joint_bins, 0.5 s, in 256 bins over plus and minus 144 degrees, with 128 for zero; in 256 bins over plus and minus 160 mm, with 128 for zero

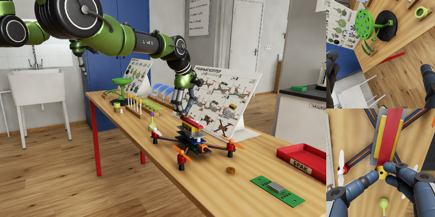R joints -12 12 72 -7 -46 -169, 591 -124 915, -2 -1 -100, -100 -7 2, 8, tips 0 -11 142, 12 13 146, -12 14 146. L joints 34 0 109 0 -103 0, 482 494 1065, 59 41 -70, -58 -39 -72, 126, tips 0 75 145, 12 -74 147, -12 -74 147. Torso joints 829. Base. Camera 47 -690 1148, 59 76 -27, 79 -62 -1

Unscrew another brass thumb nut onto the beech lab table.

123 132 123 103 111 178 43 128 121 130 128 134 129 128 134 129 128 128 128 128 128 128 255 128 128 128 128 128 128 128 128 128 128 128 128 128
